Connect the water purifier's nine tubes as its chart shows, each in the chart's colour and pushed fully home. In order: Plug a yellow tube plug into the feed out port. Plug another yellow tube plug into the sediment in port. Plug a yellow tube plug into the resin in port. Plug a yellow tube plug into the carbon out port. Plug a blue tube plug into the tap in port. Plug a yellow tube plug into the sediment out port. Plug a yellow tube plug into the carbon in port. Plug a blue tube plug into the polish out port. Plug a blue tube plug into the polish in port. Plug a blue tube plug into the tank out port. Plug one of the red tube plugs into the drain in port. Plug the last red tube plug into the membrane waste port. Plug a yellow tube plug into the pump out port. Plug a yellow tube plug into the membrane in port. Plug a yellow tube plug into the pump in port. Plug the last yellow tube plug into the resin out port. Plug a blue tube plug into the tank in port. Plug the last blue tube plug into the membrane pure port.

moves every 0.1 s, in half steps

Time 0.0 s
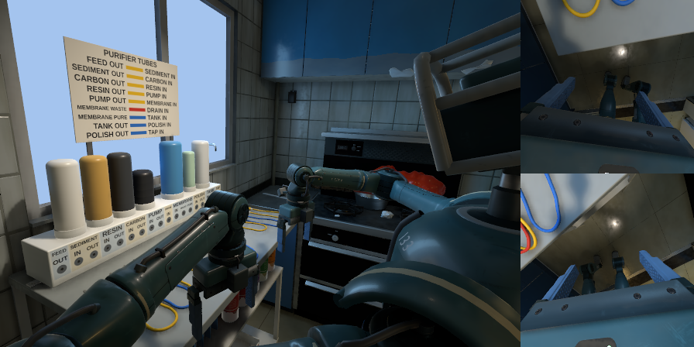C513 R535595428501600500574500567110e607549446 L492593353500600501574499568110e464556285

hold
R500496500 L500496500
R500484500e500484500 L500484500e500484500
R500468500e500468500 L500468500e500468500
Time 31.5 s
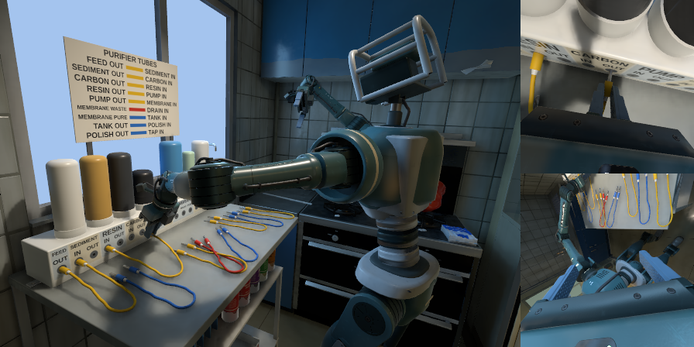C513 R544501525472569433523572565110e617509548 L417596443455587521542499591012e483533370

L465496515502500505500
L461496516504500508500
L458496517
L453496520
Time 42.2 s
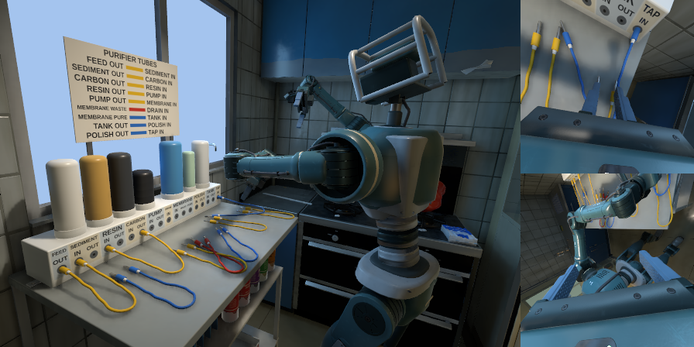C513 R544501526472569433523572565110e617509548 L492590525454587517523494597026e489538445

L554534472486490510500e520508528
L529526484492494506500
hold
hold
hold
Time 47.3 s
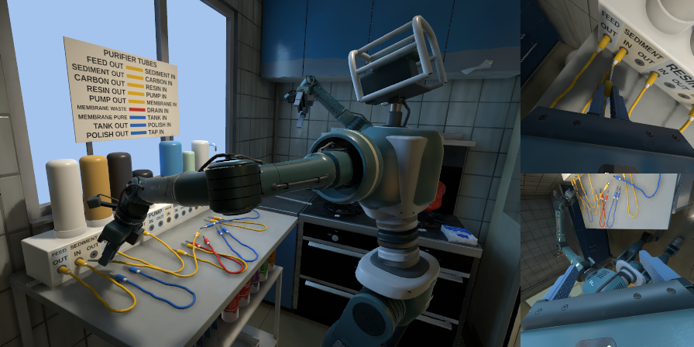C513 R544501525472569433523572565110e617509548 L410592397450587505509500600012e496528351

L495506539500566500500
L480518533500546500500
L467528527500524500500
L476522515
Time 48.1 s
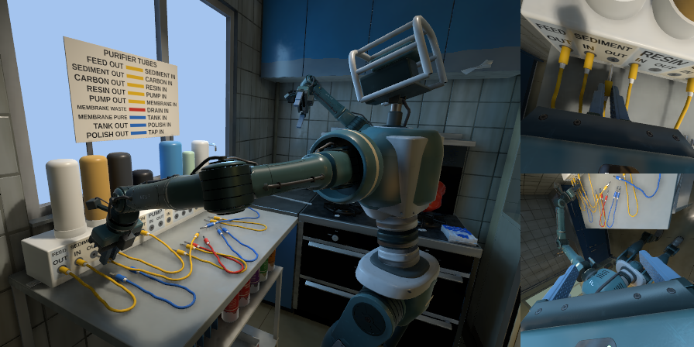C513 R544500525472569433523572565110e617509548 L405596405454586522542499591012e492530355

hold
hold
hold
L486500504
L473498510
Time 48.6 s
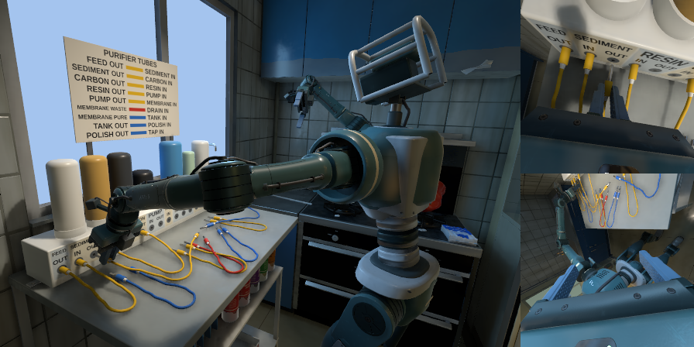C513 R544500525472569433523572565110e617509548 L404596405454586522542500591012e491530356

L467498516
L465498515501500503500
L463498515502500505500
L456494519503500510500
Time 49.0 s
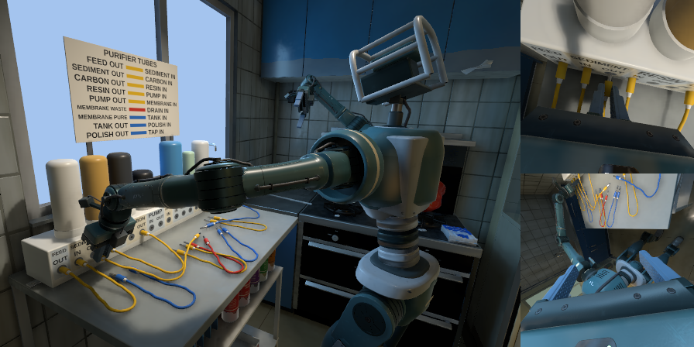C513 R545500525472569433523572565110e617509548 L399596408455587522542499591012e488532362

L456494519
L450496521505498510500
L453496520
hold
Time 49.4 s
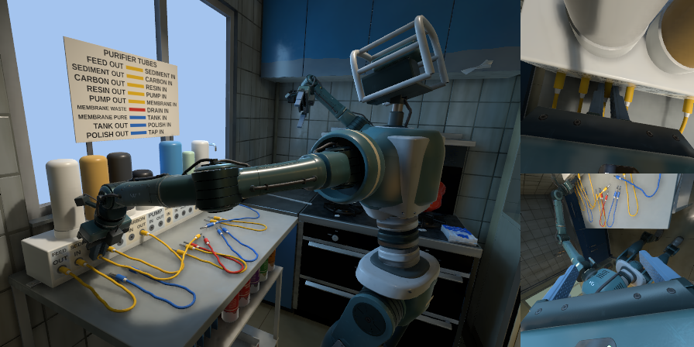C513 R545500525472569433523572565110e617509548 L396596409456587522543499590012e485533365

hold
hold
L485498506502500507500
L498500499501500504500
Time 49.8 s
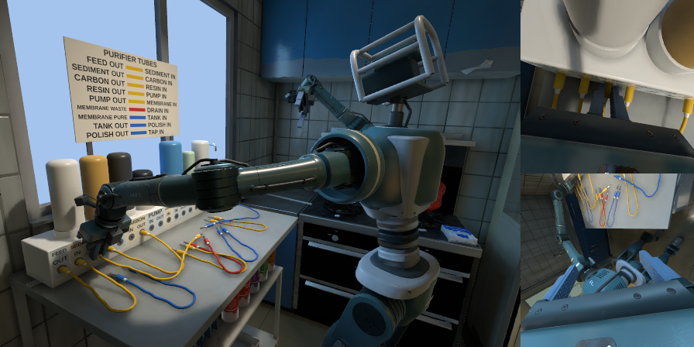C513 R545500525472569433523572565110e617509548 L396596409456587521543499591012e485533365

L501500498
L500500500501500503514
L500500500
hold
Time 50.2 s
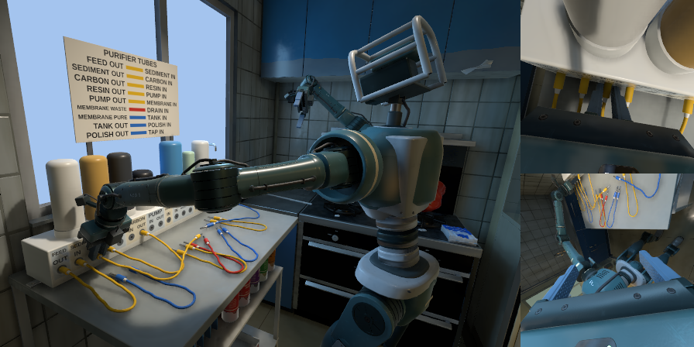C513 R544501526472569433523572565110e617509548 L396596409455587522542500591021e486533364

hold
L503496499
L512478496
L522460493
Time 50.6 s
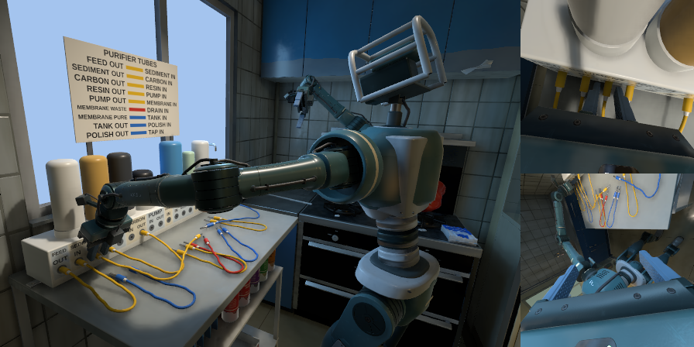C513 R544501526472569433523572565110e617509548 L397594409455586522543500590026e487532363

L526452492500502500500
L527458501501508498500
L545474530499526496500
L566492559498546495500
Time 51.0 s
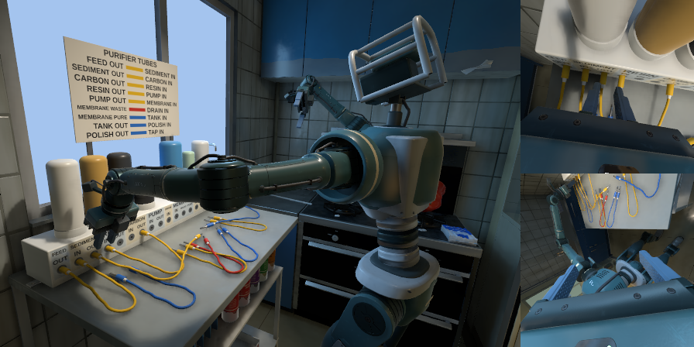C513 R544501525472569433523572565110e617509548 L404586410457587525550499587026e491529357

L587500579496562494500
L597502586494570492500
L602502592493574491500
L603502595494576494500
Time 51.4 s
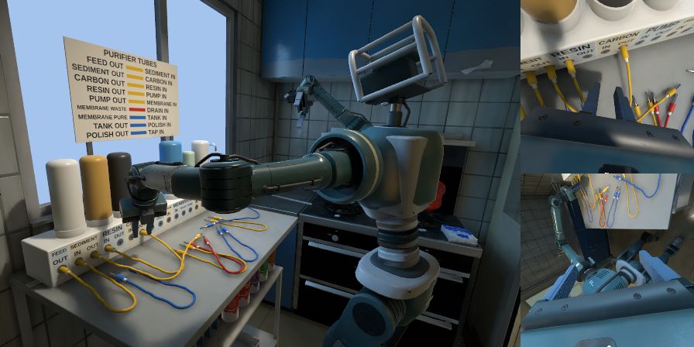C513 R544501525472569433523572565110e617509548 L423586427476590537584500554026e491529356

L603500595493576496500
L602500590493574496500
L595504586492570497500
L583510573492562497500e473506541
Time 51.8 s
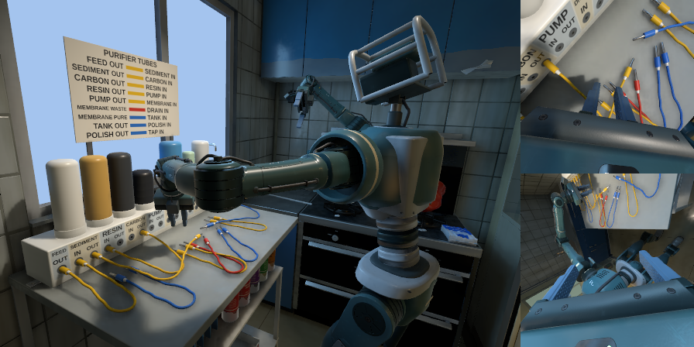C513 R544501525472569433523572565110e617509548 L445586445499592539600500503026e487531362

L555524549494540498500e481506531
L528536524498520499500e490504518
L508528507
L499510502
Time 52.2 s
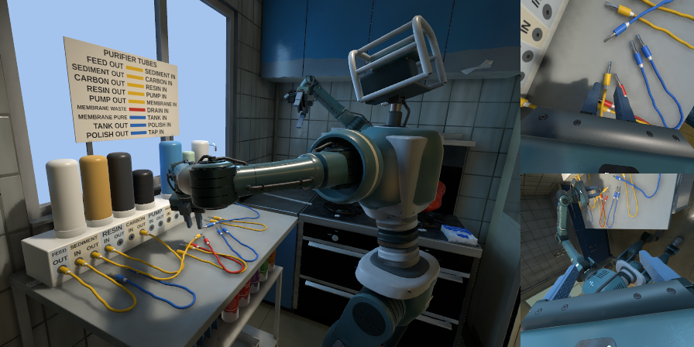C513 R544501526472569433523572565110e617509548 L453592452507593536599499483026e484532367

L500502500500500500500
hold
L500502500
L502522505497498501500
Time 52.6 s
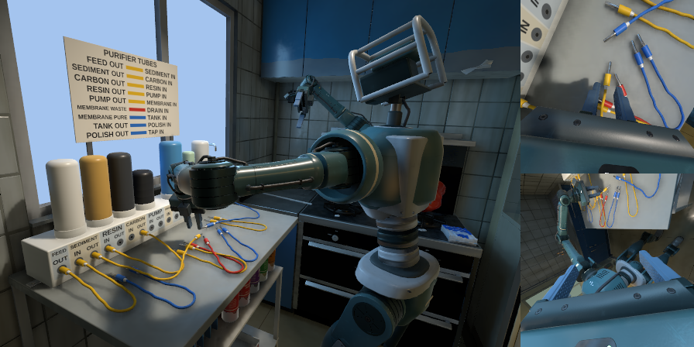C513 R544501525472569433523572565110e617509548 L453592452507593536599499483026e484532367

L504546512496496501500
L504556512496496501500
L502550505
L502528501
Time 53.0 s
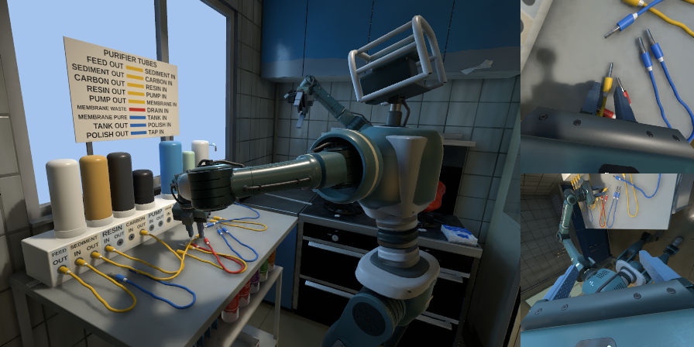C513 R544501526472569433523572565110e617509548 L453602454506594533599499485026e483534370

L500510500
hold
L500500500500500500474
hold
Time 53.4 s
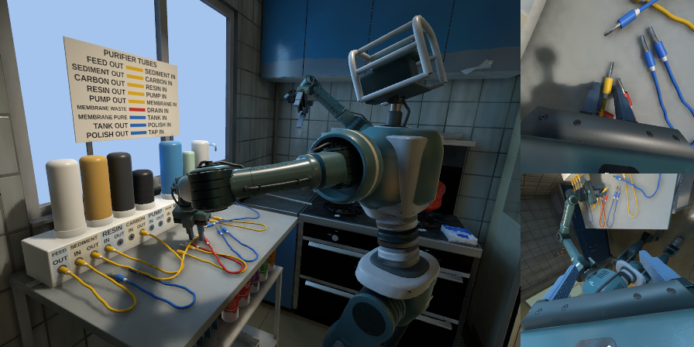C513 R544501526472569433523572565110e617509548 L453603454505594533599500485023e483535371

hold
hold
hold
hold
L498474499
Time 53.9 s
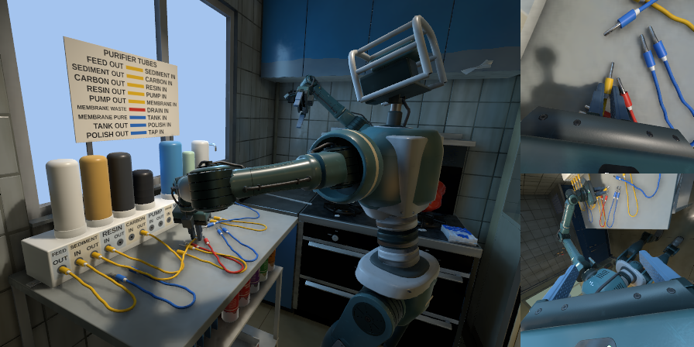C513 R544501525472569433523572565110e617509548 L453603454505594533599500485012e483535371

L494450498500496500500
L483440488502480501500
L471450475504460499500
L455470459508442501500
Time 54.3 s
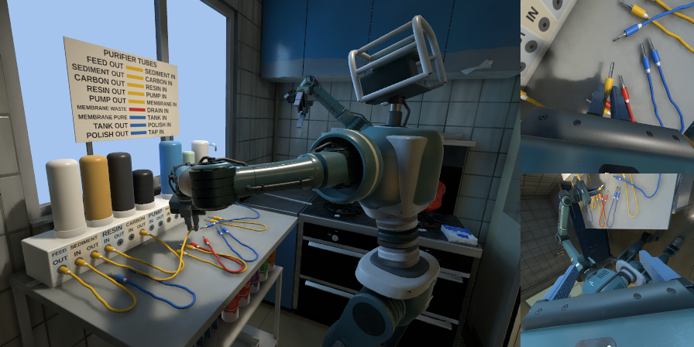C513 R544501526472569433523572565110e617509548 L450593452500594535600500500012e485532367

L445490451510430501500
L442500448511426504500
L440500448511424506500
L440500448508424507500
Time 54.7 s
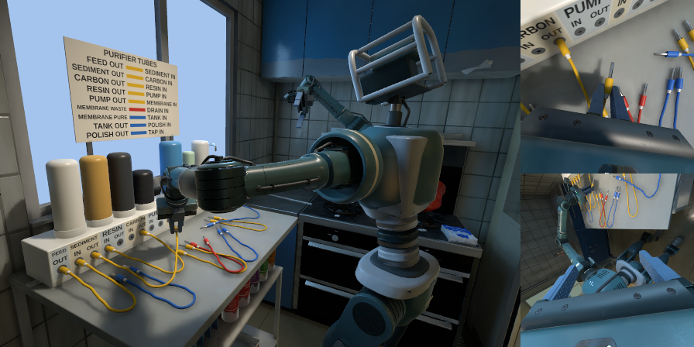C513 R544501525472569433523572565110e617509548 L438591441479590537587499550012e489530358

L439500449507424509500
L438504453507428509500
L438510460506434508500
L444522479502456505500
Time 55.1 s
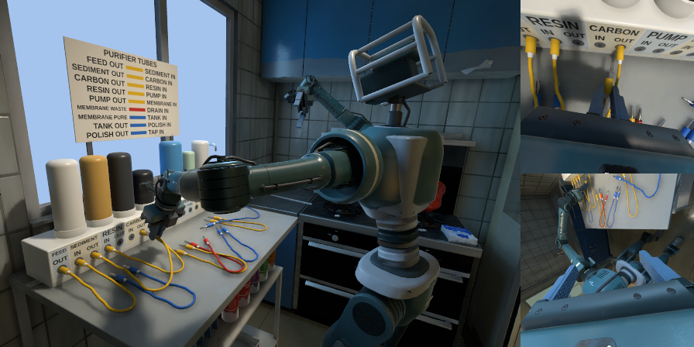C513 R544501525472569433523572565110e617509548 L425592431458587526551499586012e490530357

L452528498501478503500
L471522505
hold
hold
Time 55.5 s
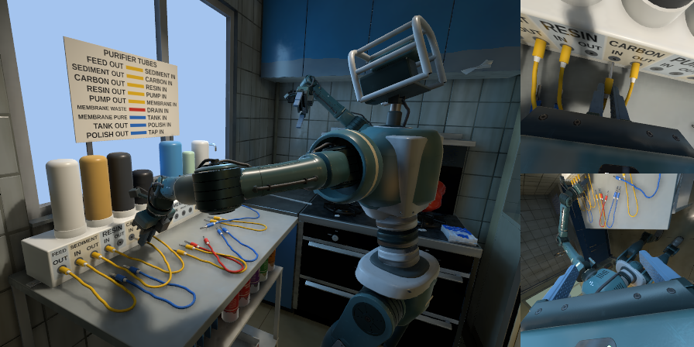C513 R544501526472569433523572565110e617509548 L418597431455586522542499591012e488532362

hold
L489498507500498500500
L476498513
L469498517501500503500
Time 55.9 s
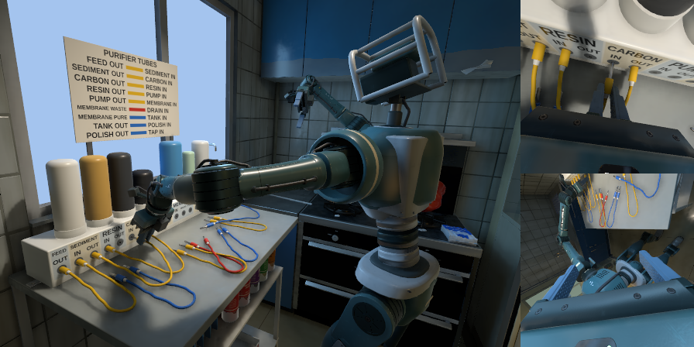C513 R544500525472569433523572565110e617509548 L417596432454586522542499591012e486533364

L467498516501500504500e486502523
L466496518502500505500e485500526
L459496520504500508500
L459494520
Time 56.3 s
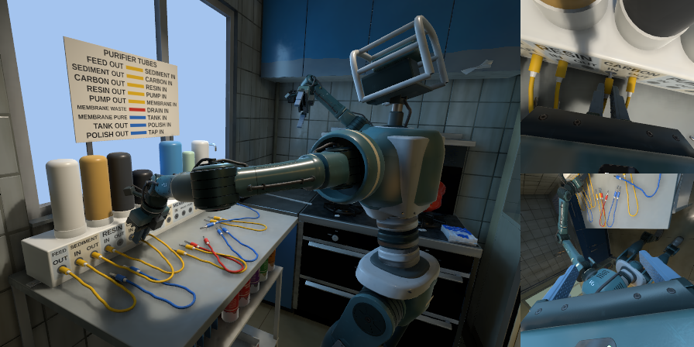C513 R545500525472569433523572565110e617509548 L412596434454586521542500591012e484533368

L452494522
L454494522
hold
L472494514
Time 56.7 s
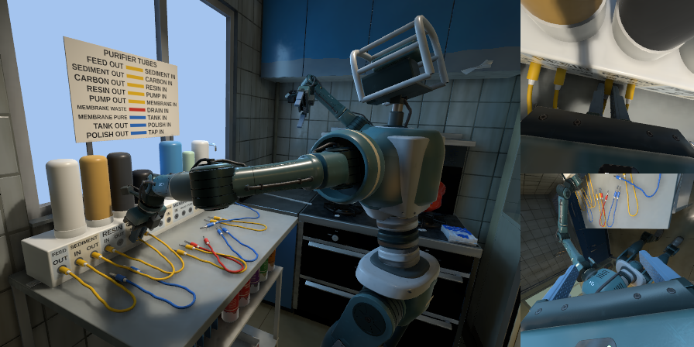C513 R545500525472569433523572565110e617509548 L410596436455587521542500591012e483534370

hold
L474494514
L487496508504500506500
L499498502501500503500
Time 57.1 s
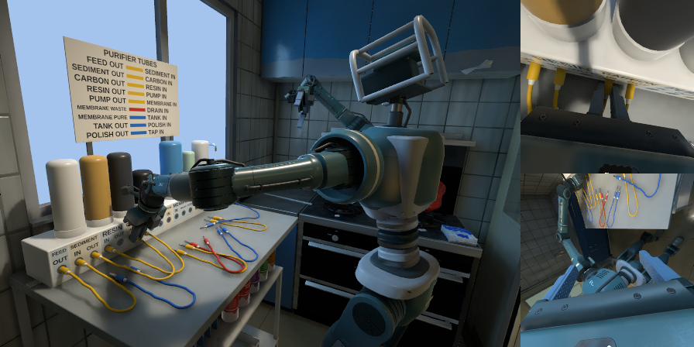C513 R544500525472569433523572565110e617509548 L410596436455587521542500591012e483534370

L502498501
L501498503502500501514
L501498503
hold
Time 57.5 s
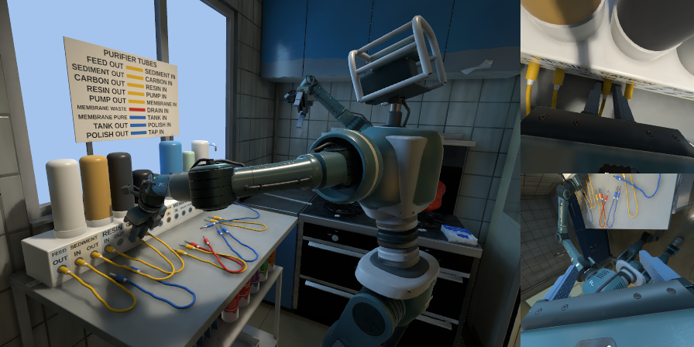C513 R544501526472569433523572565110e617509548 L410596436454586522542499591026e483534369

hold
L503498497
L513478494
L523458493500498500500
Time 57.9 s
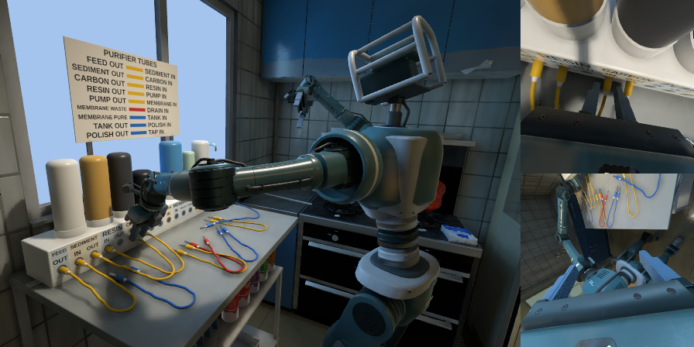C513 R544501526472569433523572565110e617509548 L412593435454586522542499591026e484533368

L535454508500490500500
L546464531499478497500
L566482567499462497500
L584496594499446496500
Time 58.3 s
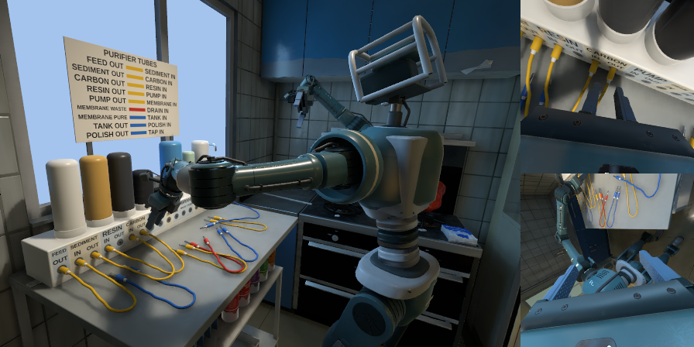C513 R544501525472569433523572565110e617509548 L424587444452587512523499597026e484532369

L594502607499438496500e458508602
L596500607499436496500e462510622
L598498608499436496500e471514640
L599504606502434494500e484516645
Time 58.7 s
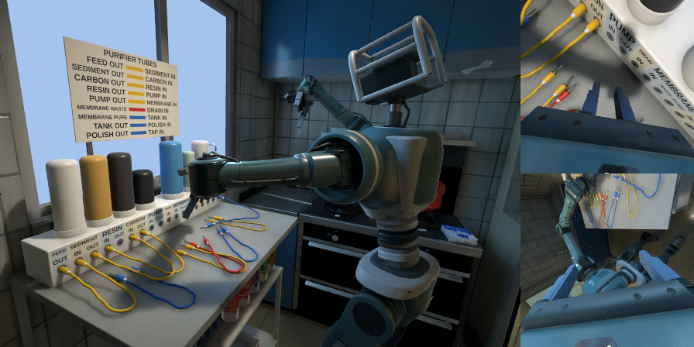C513 R544500525472569433523572565110e617509548 L445587466456589490477499597026e477535393

L597504605502436494500
L591506599504440495500
L568522574503456497500
L542536544503474499500
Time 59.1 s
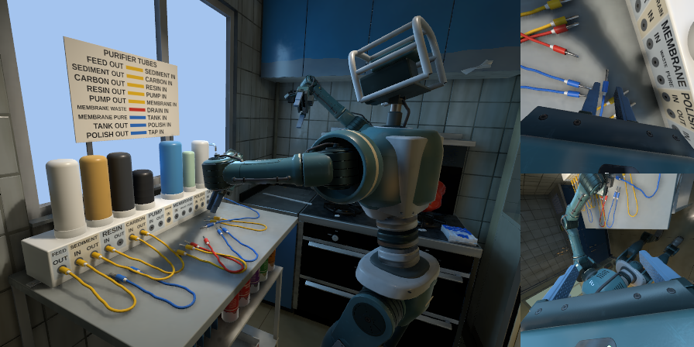C513 R544501526472569433523572565110e617509548 L461591484465591476443499582026e479539420

L519528519503488499500
hold
L499500502
hold
L498504499
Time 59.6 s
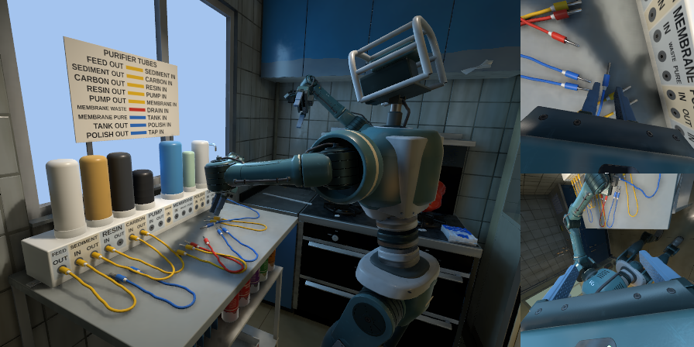C513 R544501525472569433523572565110e617509548 L463593486466591476440499580026e480541424

L492524493501500498500
L486546487503500497500
L486554487503500497500e500516483
L492548493503502497500e501512492
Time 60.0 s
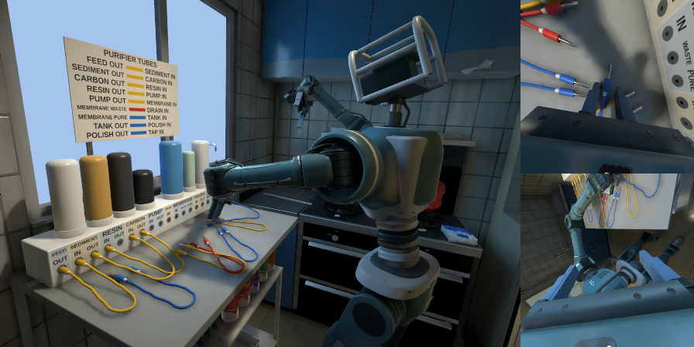C513 R544501525472569433523572565110e617509548 L460601484468592478440499580026e480544421

L499530497501502498500
L501512498
hold
L500500500500500500474
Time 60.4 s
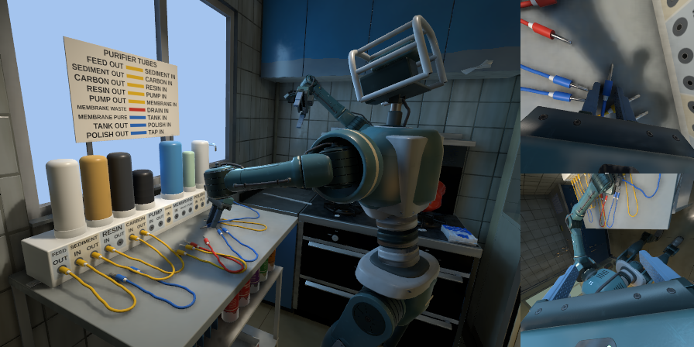C513 R544501526472569433523572565110e617509548 L460605483468592478441499581026e480545421

hold
hold
hold
hold
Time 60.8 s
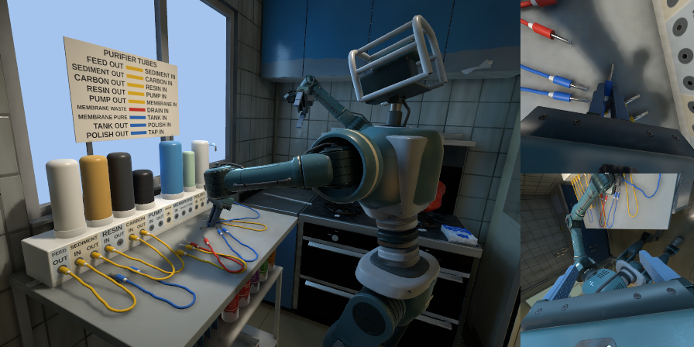C513 R544501526472569433523572565110e617509548 L460605483468592478441499581012e480545421

hold
L500496500
L499480502500502500500
L500464506500506500500
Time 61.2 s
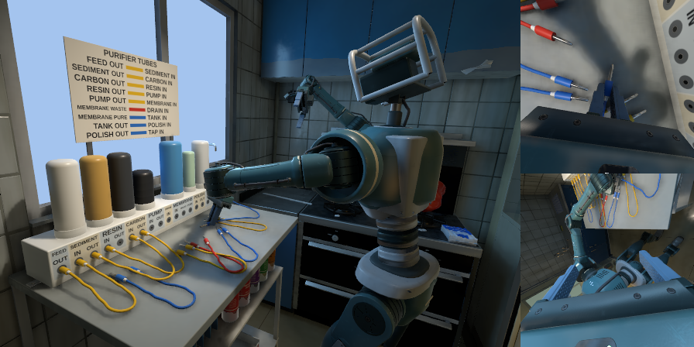C513 R544501526472569433523572565110e617509548 L460602484468592478442499581012e480544421

L500468517499518502500
L501484528497530503500
L501496534497538503500
L500498536499540504500
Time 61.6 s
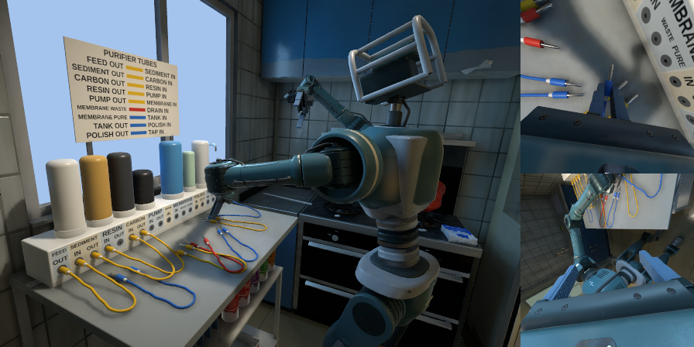C513 R544501526472569433523572565110e617509548 L461599489462591485461499592012e480542423

L500496536499540504500
L500496536498540506500
L500498538498540506500e501492509
L501498539501542504500e499488508
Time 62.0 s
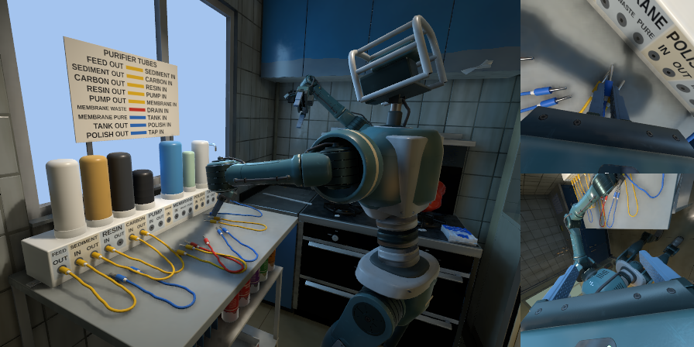C513 R544501526472569433523572565110e617509548 L461598497456590496489499599012e480542425

L500496536501540504500
L500496536501540504500
L500498536501540504500
L502498537501540504500
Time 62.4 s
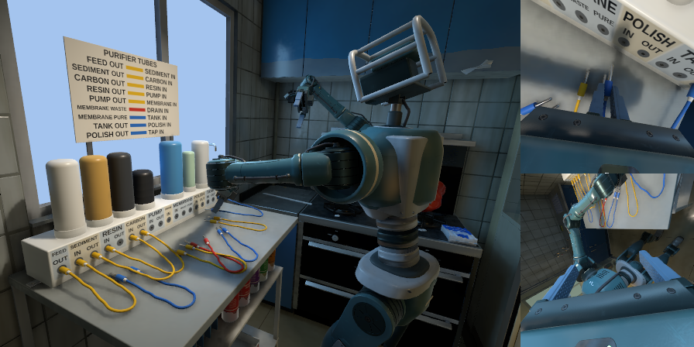C513 R544501526472569433523572565110e617509548 L461597505453588510519499598012e480540425

L500498536501540504500
L494498536501538503500
L478498535501528503500
L464498530502516501500
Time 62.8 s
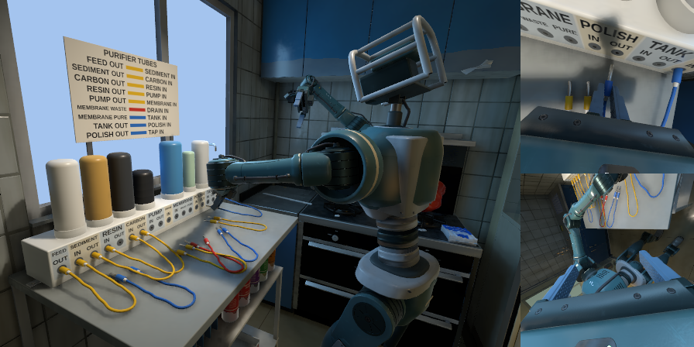C513 R544501525472569433523572565110e617509548 L458597512455587521541499591012e480540426

L473500518
hold
L498500499
hold
L498500499
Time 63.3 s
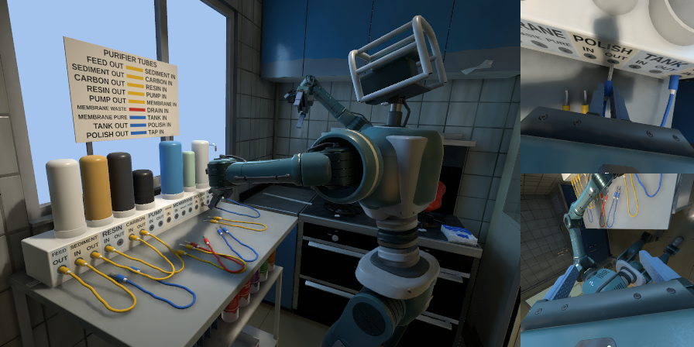C513 R544501525472569433523572565110e617509548 L455597514455587522542499591012e481540427

L490498505
L478498509
L470498513499500502500
L468498514501498504500
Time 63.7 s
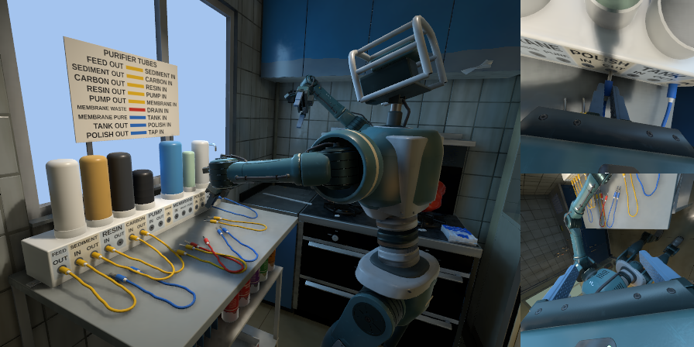C513 R544500525472569433523572565110e617509548 L451597516455587522542499591012e481540429

L465496515502498505500e505492516
L461496516504500506500
L456494517
L456494517504500508500
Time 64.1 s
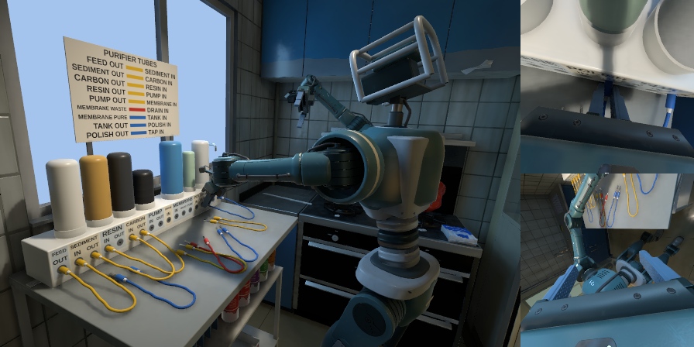C513 R545500525472569433523572565110e617509548 L448597517455587522542499591012e483540432

L466494514
hold
hold
L484496505503500503500
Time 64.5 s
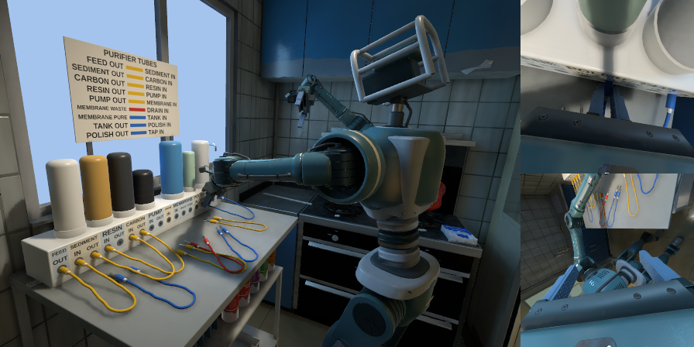C513 R545500525472569433523572565110e617509548 L448597517455587521542500591012e483540433

L498498499502500501500
L501498498
L501498498502500501510
L501498498500500500509
